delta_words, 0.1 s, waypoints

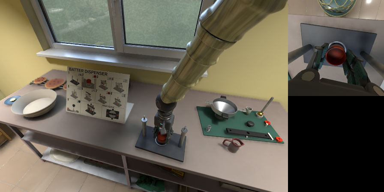R 94 597 417, 2 100 -1, -88 2 47, 53. Base. Camera 663, 0 63 78, 100 0 0

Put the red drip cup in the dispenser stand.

R down 15 tipaway 1 ccw 1 tipleft 1 close 2 B500500500
